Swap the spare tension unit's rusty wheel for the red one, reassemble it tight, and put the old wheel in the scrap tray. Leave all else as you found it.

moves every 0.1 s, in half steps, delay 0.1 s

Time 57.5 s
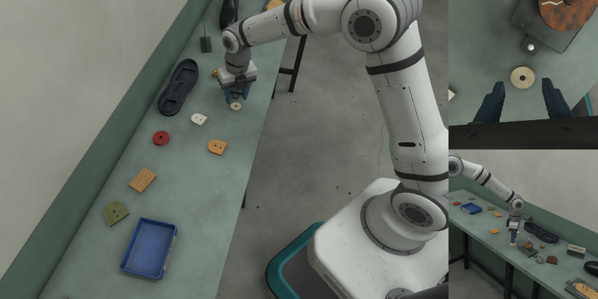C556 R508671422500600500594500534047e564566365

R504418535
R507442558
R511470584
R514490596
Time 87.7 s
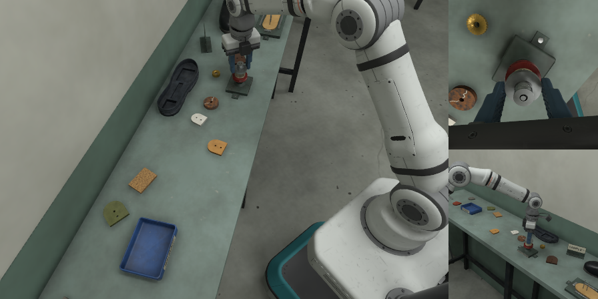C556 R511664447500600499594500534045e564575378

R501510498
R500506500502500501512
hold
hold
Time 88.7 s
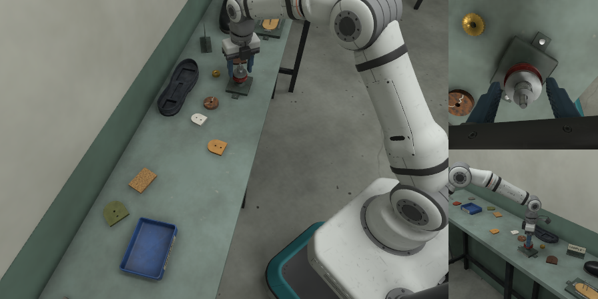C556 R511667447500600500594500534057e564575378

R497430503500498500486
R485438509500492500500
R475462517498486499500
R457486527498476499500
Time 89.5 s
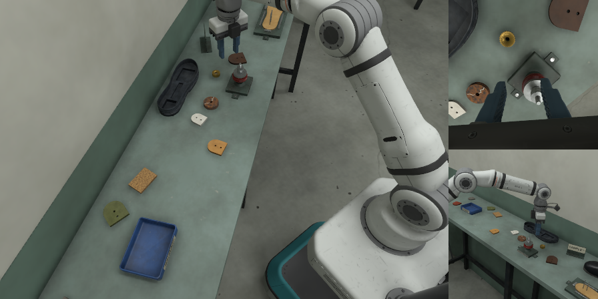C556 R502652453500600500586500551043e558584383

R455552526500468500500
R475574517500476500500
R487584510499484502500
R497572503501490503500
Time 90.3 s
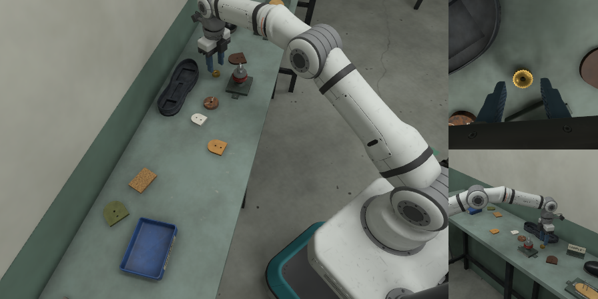C556 R490672461500600500566500575043e550603391

hold
hold
R500510500500500500497
R501520498
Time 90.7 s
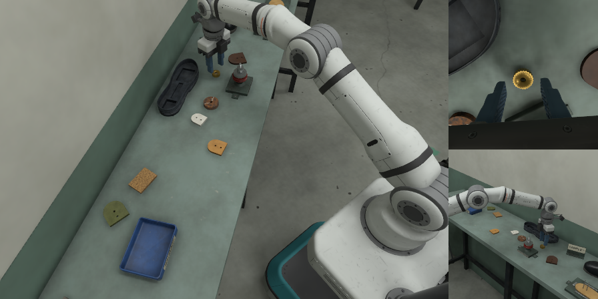C556 R490673461500600500566500575043e550603391

R501532498
R500534500
R500530500
R500522500
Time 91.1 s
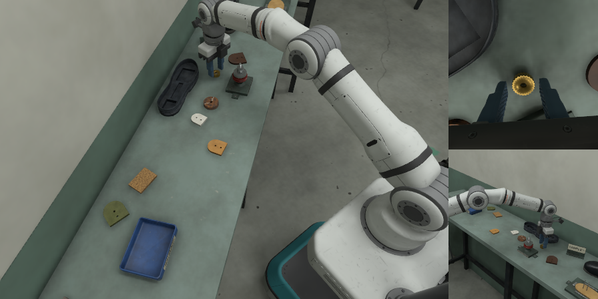C556 R490678461500600500566500575040e549605391

R500510500
hold
hold
R503500499500500500480
hold
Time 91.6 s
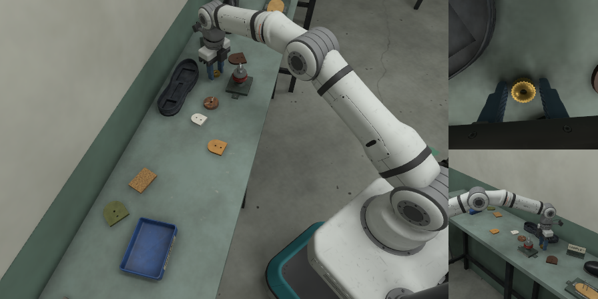C556 R490681461500600500566500575040e549606391

hold
hold
hold
hold
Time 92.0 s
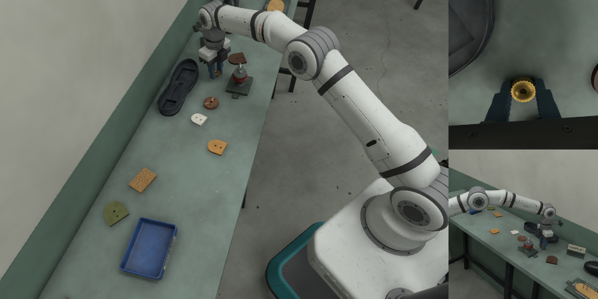C556 R490681461500600500566500575028e549605391

R500498500500500500491
R500488500500498500500
R500472500500496500500
R500446500500492500500
R500422500500490500500
R500402500500486500500
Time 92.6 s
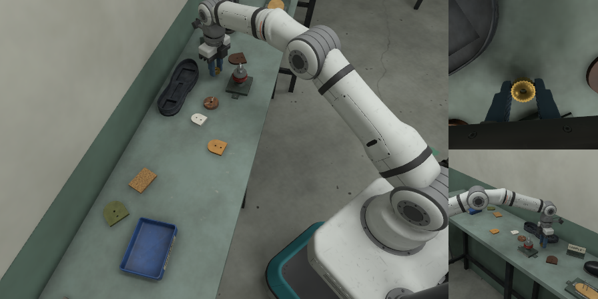C556 R490678461500600500565500576028e549604391

R503394499500484500500
R512406492500482500500
R525426483498478499500
R546454470498472499500
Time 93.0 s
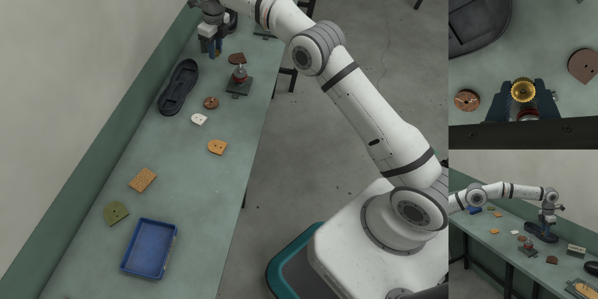C556 R490659461500600500557500582028e551600389

R561478462500468500500
R571492455500466500500
R569496454500468500500
R556504464498474499500
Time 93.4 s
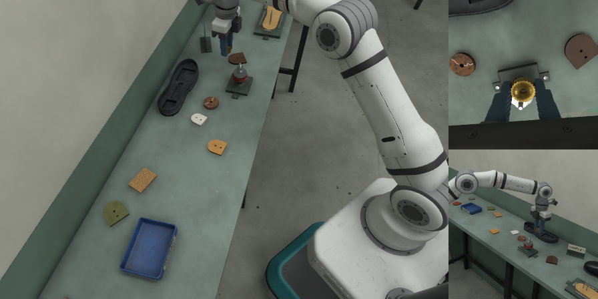C556 R502651453500600500537500593028e560582382

R543510473498480499500
R524518485
R512522492500494500500
R503516497
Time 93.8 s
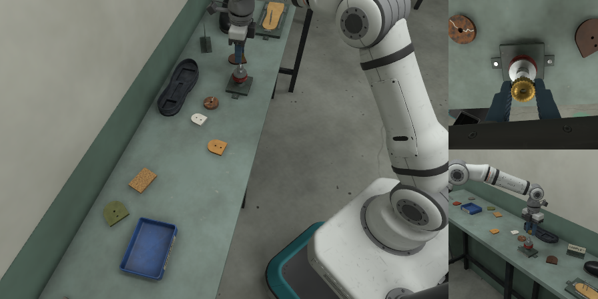C556 R511653447500600500523500597028e566573376

hold
hold
hold
R500502500
R500506500
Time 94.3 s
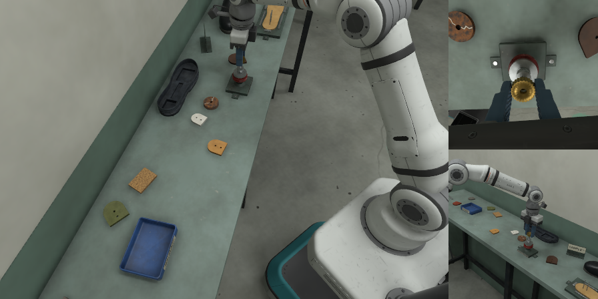C556 R511655447500600500522500598028e566573376

R500510500
R500510500
R500510500
R500510500
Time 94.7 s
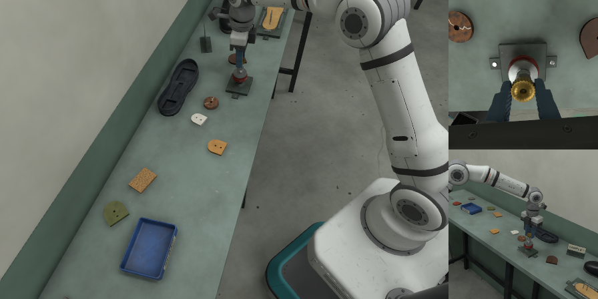C556 R511657447500600500522500598028e566573377

R500510500
R500510500
R500508500
R500504500
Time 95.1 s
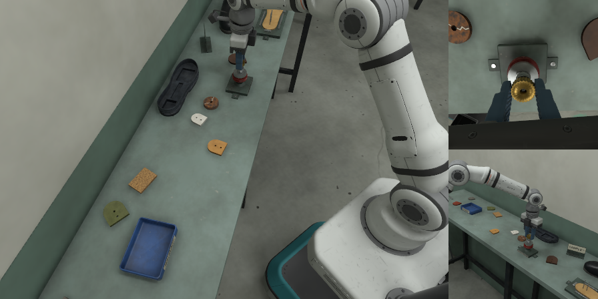C556 R511659447500600500522500598028e565574377

hold
hold
R500504500500512500500
R500504500500528500500
R500504500500562500500
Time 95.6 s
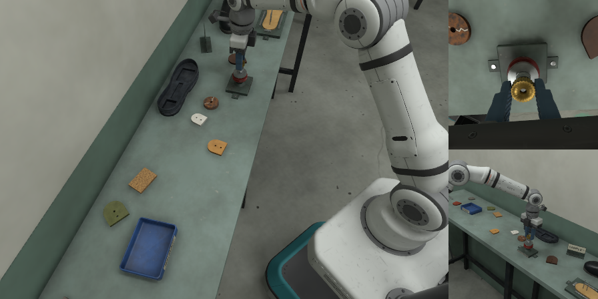C556 R511659447500600500524500597028e565574377

R500504500500592500500
R500502500502610501500
R500502500502614501500
R500502500500614500500
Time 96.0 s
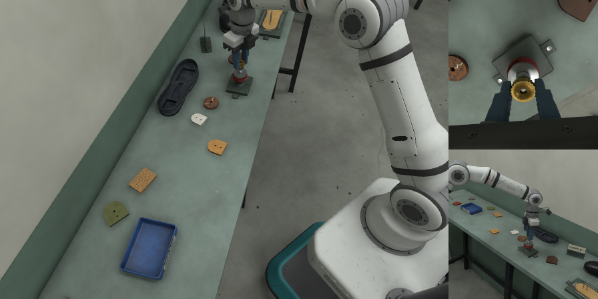C556 R511659447500600500578500563028e565574377

R500502500501614498500
R500502500501614498500
R500502500501614498500
R500502500501612498500
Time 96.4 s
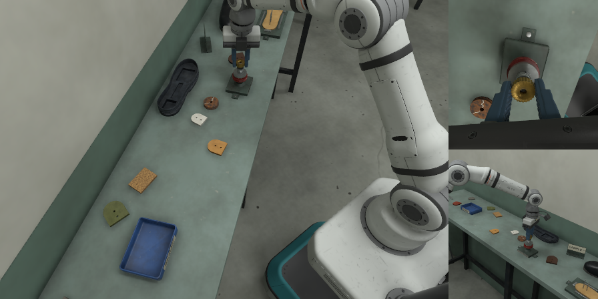C556 R511659447500600500600500499028e565574377

R500502500501612498500
R500502500501614498500
R500502500501614498500
R500502500501614498500
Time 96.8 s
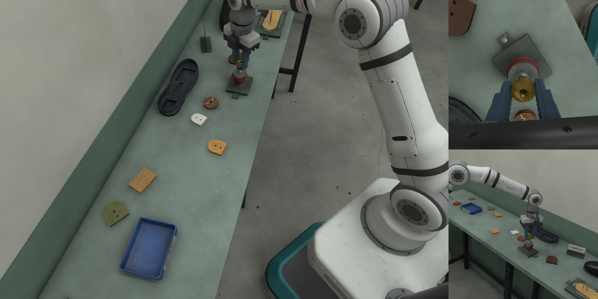C556 R511659447500600500563500422028e565574377

R500500500503612499500
R500500500502612501500
R500500500500612500500
R500500500500614500500
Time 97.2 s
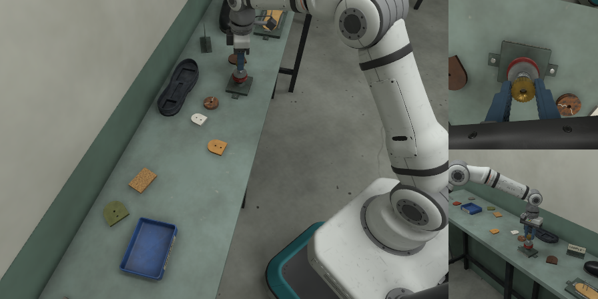C556 R511659447500600500490500400028e565574377

R500500500503606499500
R500500500503570499500
R500500500500530500500
R500500500500506500500
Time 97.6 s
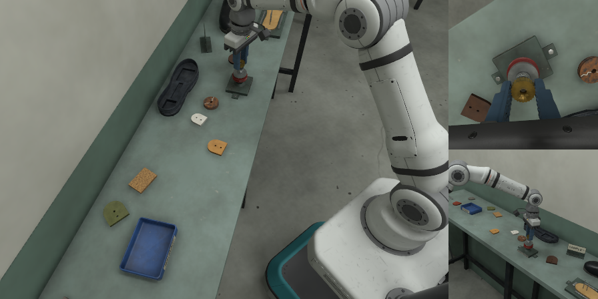C556 R511659447500600500436500423028e565574377

hold
hold
R500500500500488500510
R500500500500472500508
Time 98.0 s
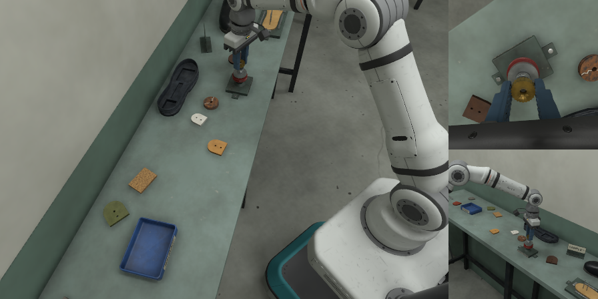C556 R511659447500600500435500424028e565574377

R500500500500436500500
R500500500500404500500
R500500500500386500500
R500500500500382500500
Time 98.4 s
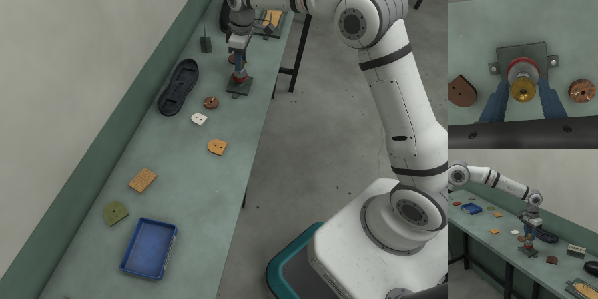C556 R511659447500600500479500402038e565574377

R500498500498382499500
R500498500498382499500
R500500500497380501500
R501500498499380502500
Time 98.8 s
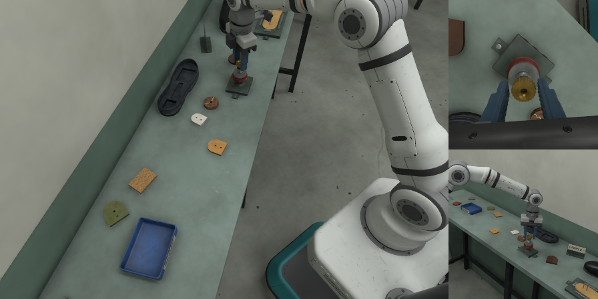C556 R511659447501600500557500418036e565574377

R502500501499382502500
R500498500500382500500
R500500500498382499500
R500500500498380499500
